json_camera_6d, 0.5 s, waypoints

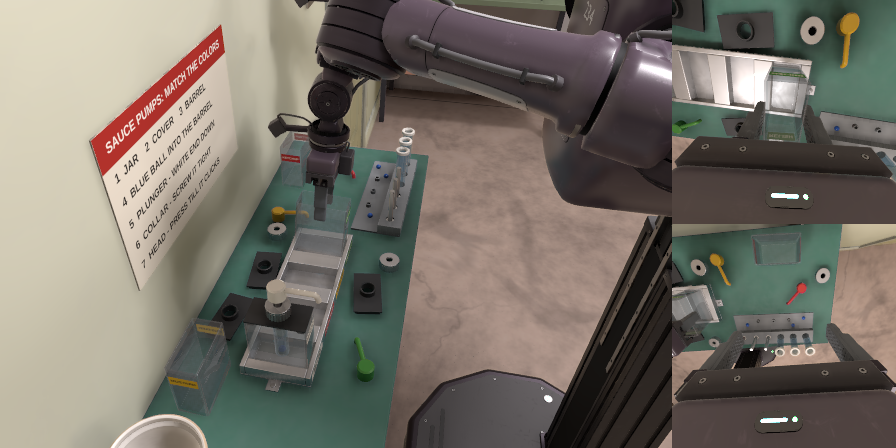R 20 -293 1061, 0 78 63, 20 -62 76, 110. L -22 -34 963, -7 82 57, 20 -55 81, 48. Base. Camera 1434, 0 -77 -63
{"right": {"position": [0.020, -0.293, 1.061], "rotation": [-0.980, -0.126, 0.153, 0.198, -0.618, 0.761], "gripper": 0.110}, "left": {"position": [-0.022, -0.034, 0.963], "rotation": [-0.978, -0.170, 0.124, 0.198, -0.546, 0.814], "gripper": 0.048}, "base": [0.000, 0.000, 0.000]}

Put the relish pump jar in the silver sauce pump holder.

{"right": {"position": [0.019, -0.293, 1.061], "rotation": [-0.980, -0.125, 0.153, 0.198, -0.616, 0.762], "gripper": 0.110}, "left": {"position": [-0.024, -0.027, 0.964], "rotation": [-0.978, -0.154, 0.138, 0.203, -0.595, 0.778], "gripper": 0.045}, "base": [-0.001, 0.000, 0.001]}
